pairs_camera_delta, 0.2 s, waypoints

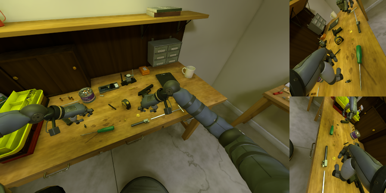R 19 89 608, 2 60 80, -100 -4 6, 11, tips 17 28 106, 18 66 108, 6 43 74, -10 40 66, -21 39 60. L -331 124 580, -2 57 82, -70 58 -42, 12, tips 17 -28 106, 17 -66 108, 6 -44 74, -10 -40 66, -21 -39 59. Head 3 46. Camera 615, 0 -69 -72

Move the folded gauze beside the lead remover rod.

R: position x=-46 y=+4 z=+1 rotation rx=-2.6 ry=-4.7 rz=-4.9 grip=-1 thumb thumb_x=+0 thumb_y=+0 thumb_z=+0 index index_x=+0 index_y=+0 index_z=+0 middle middle_x=+0 middle_y=+0 middle_z=+0 ring ring_x=+0 ring_y=+0 ring_z=-1 little little_x=+0 little_y=+1 little_z=-1 | L: position x=-37 y=+16 z=+4 rotation rx=-5.9 ry=+3.1 rz=+3.6 thumb thumb_x=+0 thumb_y=+0 thumb_z=+0 index index_x=+0 index_y=+0 index_z=+0 middle middle_x=+0 middle_y=+0 middle_z=+0 ring ring_x=+0 ring_y=+0 ring_z=+0 little little_x=-1 little_y=+0 little_z=+0
